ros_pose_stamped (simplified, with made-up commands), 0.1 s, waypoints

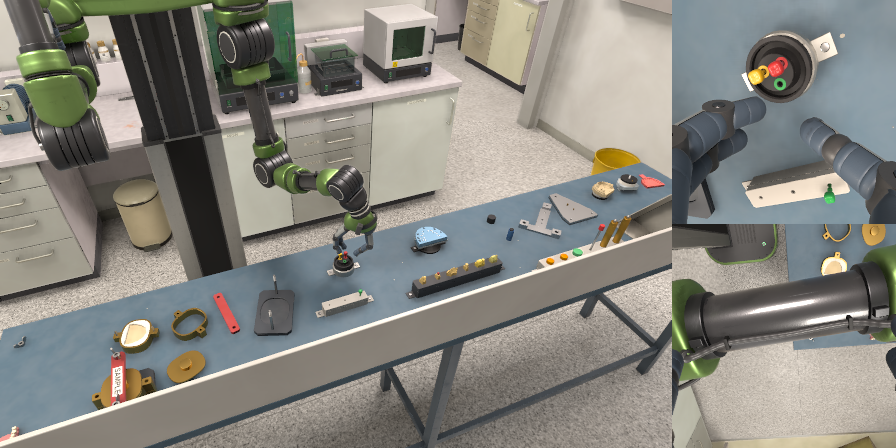R 277 -198 1552, 0 0 -100, 100 0 0, 126, tips 0 -75 146, 12 74 147, -12 74 147. L 454 378 967, -14 -19 -97, 51 83 -24, 27, tips 0 19 146, 12 -20 147, -12 -31 147. Base. Camera 1337 4 1853, -72 27 -64, 36 93 -1
right_pose: {position: {x: 0.2767, y: -0.1979, z: 1.5518}, orientation: {x: -0.707, y: -0.707, z: 0.001, w: 0.000}}
right_gripper: {position: 0.1261}
right_thumb: {thumb_x: 0.0000, thumb_y: -0.0748, thumb_z: 0.1456}
right_index: {index_x: 0.0115, index_y: 0.0736, index_z: 0.1467}
right_middle: {middle_x: -0.0115, middle_y: 0.0736, middle_z: 0.1467}
left_pose: {position: {x: 0.4540, y: 0.3785, z: 0.9665}, orientation: {x: -0.271, y: -0.955, z: 0.113, w: 0.039}}
left_gripper: {position: 0.0272}
left_thumb: {thumb_x: 0.0000, thumb_y: 0.0190, thumb_z: 0.1456}
left_index: {index_x: 0.0115, index_y: -0.0197, index_z: 0.1467}
left_middle: {middle_x: -0.0115, middle_y: -0.0308, middle_z: 0.1469}
base: {forward: 0.0000, left: 0.0000, turn_left: 0.000}

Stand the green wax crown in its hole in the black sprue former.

right_pose: {position: {x: 0.2770, y: -0.1975, z: 1.5517}, orientation: {x: -0.707, y: -0.707, z: 0.001, w: 0.000}}
left_pose: {position: {x: 0.4853, y: 0.3754, z: 0.9664}, orientation: {x: -0.154, y: -0.985, z: 0.076, w: 0.013}}
left_gripper: {position: 0.0212}
left_thumb: {thumb_x: 0.0000, thumb_y: 0.0160, thumb_z: 0.1446}
left_index: {index_x: 0.0115, index_y: -0.0164, index_z: 0.1462}
left_middle: {middle_x: -0.0115, middle_y: -0.0240, middle_z: 0.1464}
base: {forward: 0.0000, left: -0.0005, turn_left: 0.000}
